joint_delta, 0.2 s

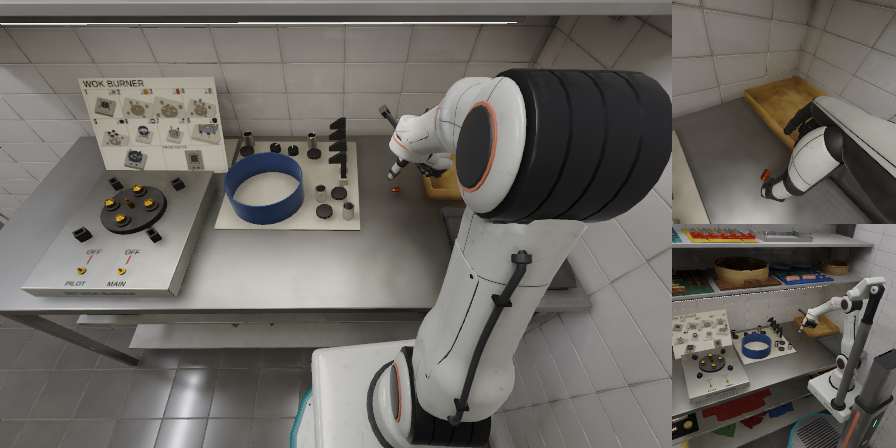R joints 8 12 119 -72 28 113, 664 -140 111, 35 13 -93, 41 -91 2, 72, tips 21 1 177, 22 125 178, 9 62 106, -14 57 93, -30 56 85. Torso joints 512. Base. Camera 15 149 711, 60 -6 -80, -10 -100 0

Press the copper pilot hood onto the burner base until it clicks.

R471514477495590523489t500508499i500490500m500499499r500500500l500500500 B500500500
